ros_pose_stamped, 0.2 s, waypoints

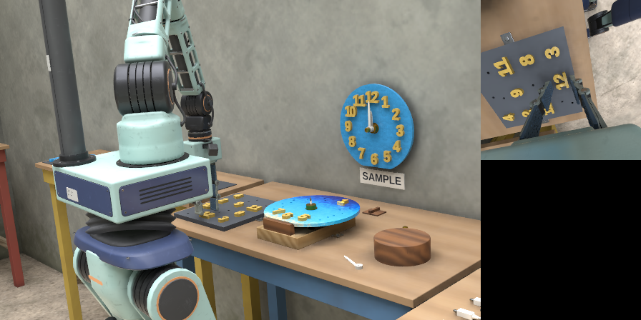R 340 274 46, 0 0 -100, -100 -4 0, 41. Base. Camera -623 -1126 535, 60 77 -21, 77 -63 -8
pose: {position: {x: 0.3398, y: 0.2737, z: 0.0460}, orientation: {x: 0.722, y: -0.692, z: -0.001, w: 0.002}}
gripper: {position: 0.0412}
base: {forward: 0.0000, left: 0.0000, turn_left: 0.000}

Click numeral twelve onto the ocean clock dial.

pose: {position: {x: 0.3401, y: 0.2731, z: 0.0367}, orientation: {x: 0.724, y: -0.690, z: -0.001, w: 0.001}}
base: {forward: -0.0001, left: 0.0000, turn_left: 0.000}
